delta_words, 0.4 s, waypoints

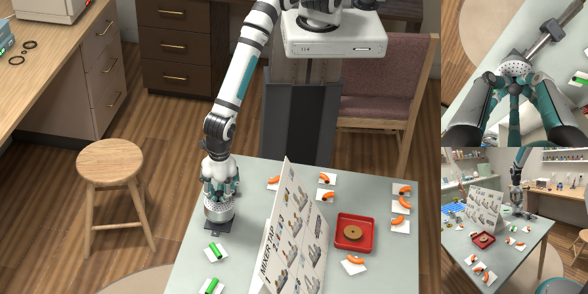R -9 1299 1326, -1 100 0, 90 1 -43, 22, tips 0 -18 146, 19 -6 146, 12 16 146, -11 15 146, -18 -6 147. Base. Camera 1419, 0 65 76, 100 0 0

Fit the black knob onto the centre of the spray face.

R right 1 down 1 cw 49 close 15t500507497i490503494m491492495r507490494l513505493 B500500500
